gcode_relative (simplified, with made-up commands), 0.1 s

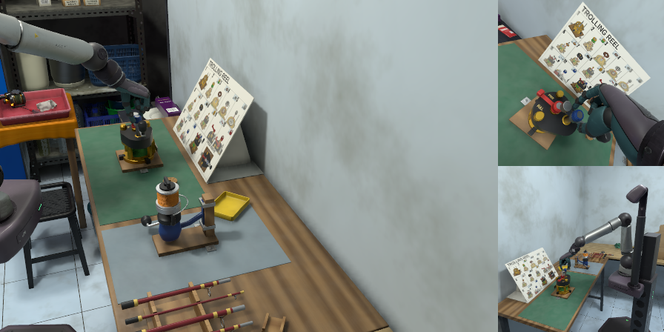R 379 393 175, 0 0 -100, 88 48 0, 10, tips 1 29 124, 29 63 126, 6 45 69, -10 42 62, -21 40 56. Base. Camera 639 -1053 794, 5 88 -48, 100 -5 3

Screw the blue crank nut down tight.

G91 G1 X0.0 Y0.0 Z0.0 A0.0 B0.0 C0.0 S0.0
M100 (thumb) 3.7 4.5 -0.4
M100 (index) -3.3 -4.6 -1.4
